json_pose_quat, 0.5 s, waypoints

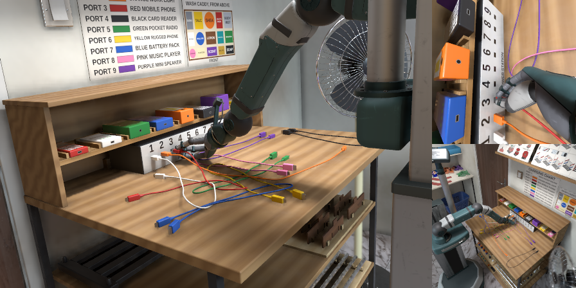R 104 788 825, -40 91 -10, 64 20 -74, 0, tips 16 39 123, 23 53 124, 5 54 125. Base. Camera -689 7 1117, 75 61 -25, 61 -79 -8
{"arm": {"position": [0.104, 0.788, 0.825], "rotation": [0.663, -0.623, -0.402, -0.106], "gripper": 0.000, "thumb": [0.016, 0.039, 0.123], "index": [0.023, 0.053, 0.124], "middle": [0.005, 0.054, 0.125]}, "base": [0.000, 0.000, 0.000]}

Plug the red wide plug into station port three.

{"arm": {"position": [0.102, 0.800, 0.827], "rotation": [0.668, -0.624, -0.393, -0.104], "gripper": 0.001, "thumb": [0.017, 0.060, 0.115], "index": [0.021, 0.046, 0.121], "middle": [0.005, 0.042, 0.119]}, "base": [0.001, 0.000, 0.000]}
